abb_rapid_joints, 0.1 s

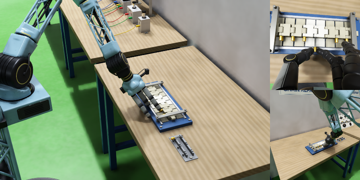R joints -32 51 -56 133 122 39 -17, 635 -160 49, 47 -14 -87, -21 -98 4, 6, tips 0 -15 175, 30 95 177, 0 14 177, -30 95 177. Torso joints 543. Base. Camera -204 -1475 1138, 43 72 -55, 85 -52 -2
MoveAbsJ [-32.4,51.3,-56.2,133.1,122.4,38.6,-16.9], vmax, fine, tool0;
g_MoveTo 5.5;
Set_thumb [0.0,-14.9,175.0];
Set_index [30.3,94.6,176.6];
Set_middle [0.0,13.9,177.2];
Set_ring [-30.3,94.7,176.5];
Set_torso [543.2];
Set_base [0.0,0.0,0.0];

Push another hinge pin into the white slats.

MoveAbsJ [-32.2,51.2,-56.1,132.7,121.7,38.1,-16.3], vmax, fine, tool0;
g_MoveTo 0.0;
Set_thumb [0.0,0.0,168.1];
Set_index [30.3,94.3,176.7];
Set_middle [0.0,-9.2,166.1];
Set_ring [-30.3,94.3,176.7];
Set_base [0.1,0.0,0.0];
